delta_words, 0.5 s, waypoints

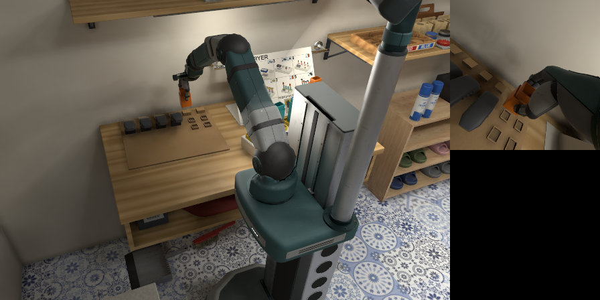R -164 805 1403, -5 100 -2, -36 0 93, 30, tips 15 25 124, 23 70 125, 6 70 124. Base. Camera 1751, 1 62 78, 100 -1 0

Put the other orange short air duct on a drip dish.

R right 14 up 71 near 180 ccw 7 close 15t502529490i498484496m500487495 B500500500
